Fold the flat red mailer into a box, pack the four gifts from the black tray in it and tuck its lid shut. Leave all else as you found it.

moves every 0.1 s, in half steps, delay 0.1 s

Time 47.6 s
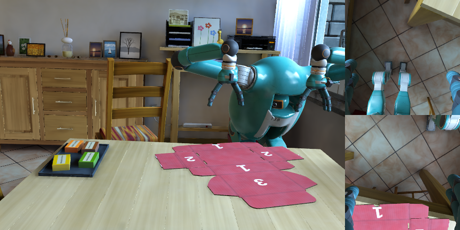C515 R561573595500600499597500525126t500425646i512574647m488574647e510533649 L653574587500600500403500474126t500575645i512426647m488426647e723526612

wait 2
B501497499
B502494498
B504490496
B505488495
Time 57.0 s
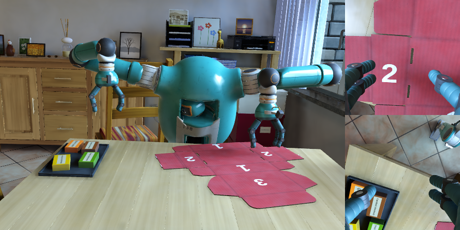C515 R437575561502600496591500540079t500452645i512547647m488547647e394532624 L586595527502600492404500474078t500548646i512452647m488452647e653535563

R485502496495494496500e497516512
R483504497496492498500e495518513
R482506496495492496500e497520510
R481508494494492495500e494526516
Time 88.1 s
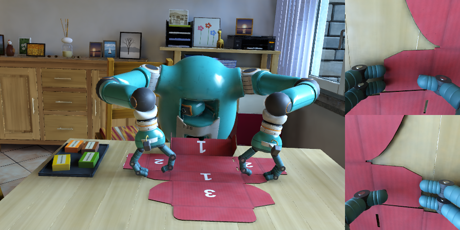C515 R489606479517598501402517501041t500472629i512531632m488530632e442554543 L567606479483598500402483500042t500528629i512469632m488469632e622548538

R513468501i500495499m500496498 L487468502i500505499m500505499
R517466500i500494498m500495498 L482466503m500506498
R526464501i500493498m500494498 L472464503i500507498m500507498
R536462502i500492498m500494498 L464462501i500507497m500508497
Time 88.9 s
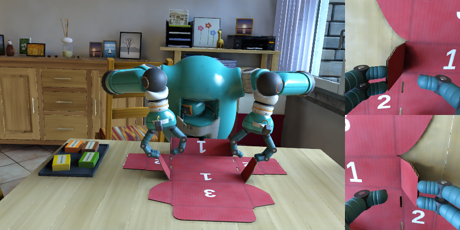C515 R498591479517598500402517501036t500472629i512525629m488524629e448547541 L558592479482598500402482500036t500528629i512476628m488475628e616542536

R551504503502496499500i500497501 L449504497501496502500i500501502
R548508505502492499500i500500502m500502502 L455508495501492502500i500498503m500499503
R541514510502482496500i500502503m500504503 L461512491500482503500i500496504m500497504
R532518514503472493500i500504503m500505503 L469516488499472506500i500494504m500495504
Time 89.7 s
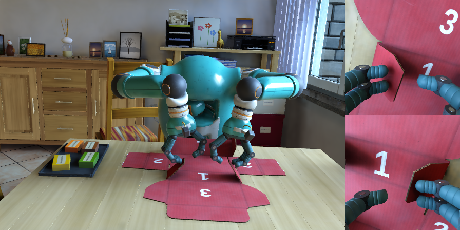C515 R513597482520598505405521478037t500472629i512526631m488527631e457550538 L543597476479598496405479478037t500528629i512473631m488474631e605544533

R506540501i500503500 L494540499m500498500
R504534502 L497534500
R501522502 L497522500
R500510500i500501500 L500512500
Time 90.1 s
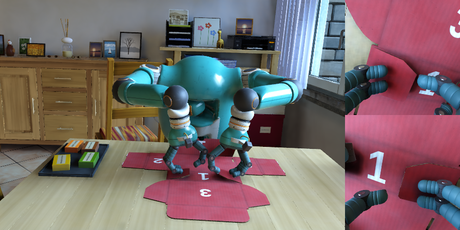C515 R514604482520598506405521476038t500472629i512528631m488527631e458554538 L541605476479598495405479476038t500528629i512473631m488473631e605548533

R500506500
Ri500501501
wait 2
Rt500505500i500496501m500495500 L496502501500504500500t500495500i500505500m500504501
R500500500 L491502501500508500500m500505500
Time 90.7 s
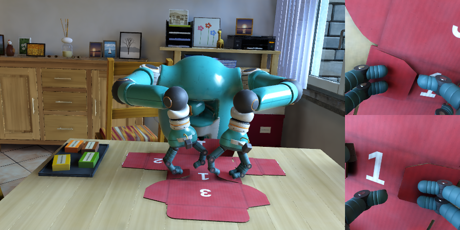C515 R514605482520598505405521476038t500472629i512528630m488527631e458554538 L542605476479598495405479476037t500528629i512473631m488474630e605549533

R497492502500502500500i500496501m500495500 L488500501t500495500i500505499
R489480505500506500500t500502500i500495500m500495500 L492492499500504500500i500505499m500505500
R482468506500512500500t500502500i500495500m500495500 L497476500500506500500t500498500i500505500m500504501
R475466503500518500500t500502500i500495500m500495500 L504462502500508500500t500498500i500505500m500504500
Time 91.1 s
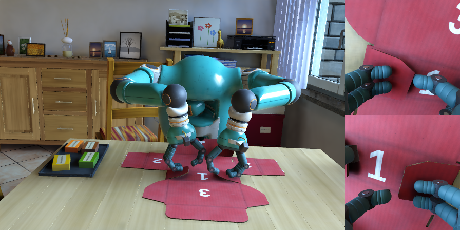C515 R512602483520598505404521479027t500477630i512522630m488520631e456553539 L540604476479598496404479480026t500523630i512479630m488479630e603548533

R469474498499522506500t500503500i500495500m500495500 L516464506500514497500t500497500i500505500m500505500
R464484494498526511500t500503500i500495500m500495500 L530474508500522493500t500496500i500505500m500505500
R460494492496526515500t500504500i500495500m500495500 L540486511498526487500t500496500i500505500m500505500
R459500495496522518500t500504500i500495500m500495500 L543496511497524482500t500496500i500505500m500505500
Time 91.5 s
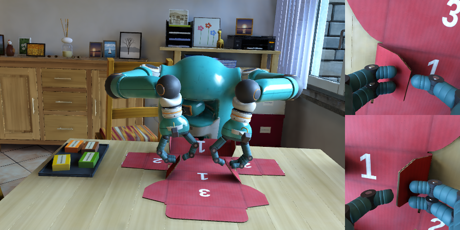C515 R505597482516599500401516496018t500480630i512516630m488514631e451550540 L544597477483598498402482493017t500519630i512485630m488485630e605545533

R464498498496514518500t500504500i500495500m500495500 L540498508496518481500t500496500i500505500m500505500
R472496498496506515500t500504500i500495500m500495500 L532498504496510483500t500496500i500505500m500505500e511480505
R480496500497502512500t500504500i500495500m500495500 L523496501495504486500t500496500i500505500m500505500
R486498500497500510500t500505500i500495500m500495500e497488502 L517496500497500490500t500496500i500505500m500505500
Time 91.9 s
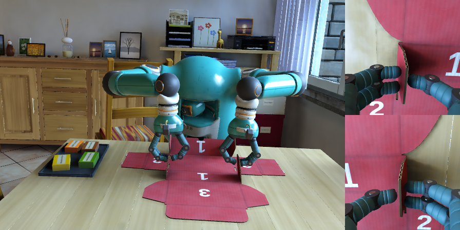C515 R497597481503600496400503505006t500486630i512510631m488508631e448548541 L553597479496600496400496505005t500514630i512492631m488491631e608541534

R493498500499500506500t500505500i500495500 L509496499498500494500t500495499i500504500m500505500
Rt500505500i500496500 L504500499t500495499
Rt500502498i500498499m500497498 Lt500497497i500502498m500502498
Rt500508494i500494496m500492495 Lt500492494i500507495m500506495
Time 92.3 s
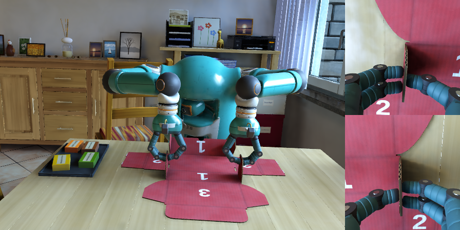C515 R496596481500600495400501505000t500489630i512506631m488506631e449546541 L555596479499600495400499505000t500511629i512494631m488494630e608540534

Rt500513489i500490492m500488491 Lt500487490i500512492m500511492
Rt500514489i500489492m500487491 Lt500486490i500512492m500511493
Rt500515490i500488493m500486492 Lt500486490i500513492m500512493
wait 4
R500504500 L500504500
R500506500 L500506500
R500506503493500500500 L500506503494500499500
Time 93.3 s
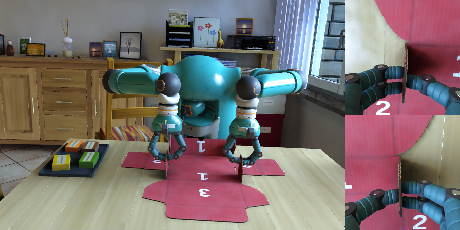C515 R496597481500600495400501505000t500490629i512505630m488505631e449546541 L555597479499600495400499505000t500510629i512495630m488495630e608540534

R500508507486500500500 L499508506487500499500
R501506512477500502500 L501506512477500502500
R500504517470500502500 L502502516470498502500
R501502522467500502500 L502502520465500503500
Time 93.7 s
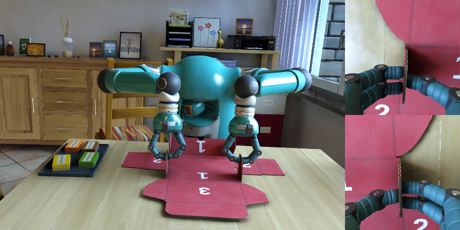C515 R497596483499598479400500505000t500490629i512505630m488505630e441546544 L555596480499598479400500505000t500510629i512495630m488495629e616538537

R501504522464498501500 L501502522462500502500
R501504522462498502500 L501504522462500502500
R501506522464500501500 L501506522464500501500
R501508522464500501500 L501506522465500503500
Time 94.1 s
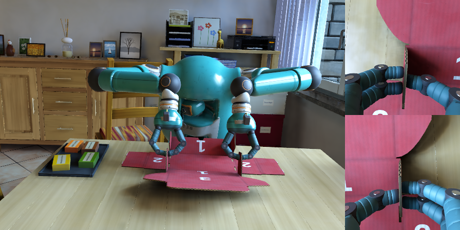C515 R497595486498590457400500505000t500490629i512505631m488505630e434546548 L555595484498590456400500505000t500510629i512495630m488495629e623537540

R501510522464500501500 L500508520465500503500
R501510519467500502500 L501510519467500502500
R502510516474498501500 L499510516474500501500
R501510509486498500500 L500510510484500502500
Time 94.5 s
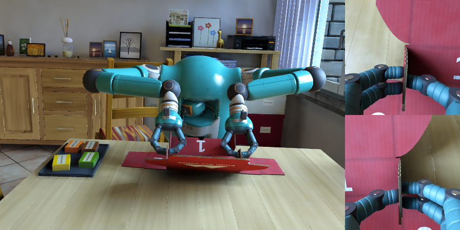C515 R497595490497576435400501505000t500490629i512505630m488505630e428548551 L555595487497576435400500505000t500510629i512495630m488495629e628538542

hold
hold
R500508500500500500500
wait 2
R510480500501500504500 L507506500503500510500
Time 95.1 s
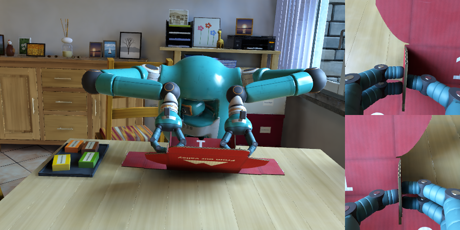C515 R497595490498573432400501505000t500490629i512505630m488505630e427549552 L555595488496573432400500505000t500510629i512495630m488495629e629539542

R522450499501500512500e530464481 L516506498503500522500t500486491i500513491m500511495
R537422496499498516500 L526508499503500532500
R545414497499498516500 L528510502502500538500
R554412496499500516500 L527514500501500539500e565514547
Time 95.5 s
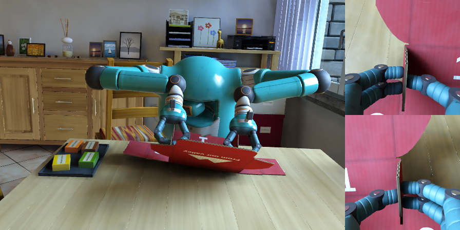C515 R502583490492573433400492504000t500490629i512505630m488505631e436540547 L558595487484572433402483505000t500510629i512495630m488495629e640542549

R561416496500500517500 L526518501501500539500
R570422494500500517500 L524522500502500538500
R574432494499500516500 L520522500502502530500
R564450496500498510500m500482489 L507516503501502509500i500514490
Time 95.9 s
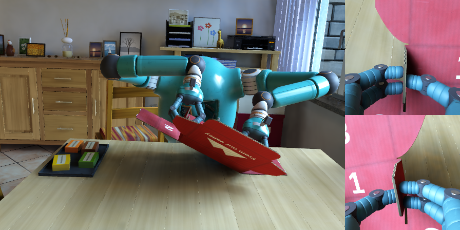C515 R512568490483572433402481504000t500489630i512504630m488508631e449532543 L563596487467566433409459504000t500510629i512495631m488495629e649544557

R540474498498498504500 L490508503501500487500
R494510499498500494500t500517487i500491493m500482490 L475502503499500471500i500515488
R456544500498500484500 L469500505500502463500
R437566501498500480500 L466500504498502460500e436484448
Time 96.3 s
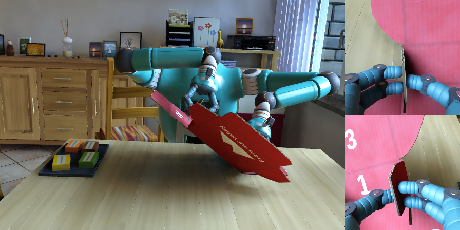C515 R517564490480572433403476504000t500489631i512503630m488508631e453531542 L562595487472568432406466504000t500510629i512494631m488496629e645543553

R435574502498500480500 L465502506498502460500e431482448
R441580503498500480500 L466498504498502462500
R448584503499500478500 L465486503499502464500
R458586503499500478500e434542532 L462458502499502471500
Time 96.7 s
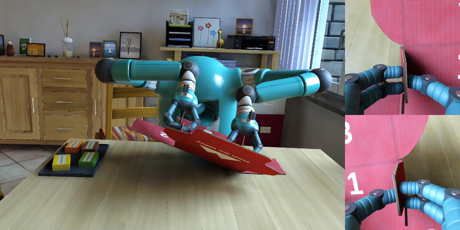C515 R503580490489573432401490504000t500489631i512504629m488506631e435541547 L556594487492573433400493504000t500510629i512494631m488495629e631539543

R463580504499500478500e438542534 L459428505497502478500
R468558503499500474500e437538540 L454414504496502481500
R471538504500498468500e439530546 L447412501497500482500
R473520504499498464500e435516554 L438416503498500484500
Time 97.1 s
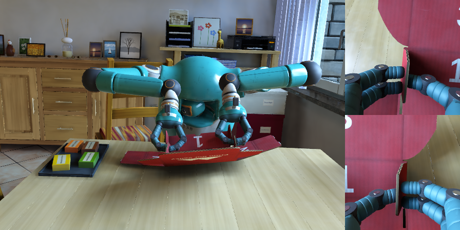C515 R496594490501573432400507505000t500489631i512506630m488505630e423548555 L548580488504573432401510505000t500510630i512496630m488494630e617529539

R475516506498498462500e440508557 L432420504498500484500
R475520506499498461500t500516486m500487492e446512558 L425428505498500484500
R476524505499498461500e450514558 L425440502498502487500t500484488i500512491m500515492
R481526504500498466500 L460476502499502496500
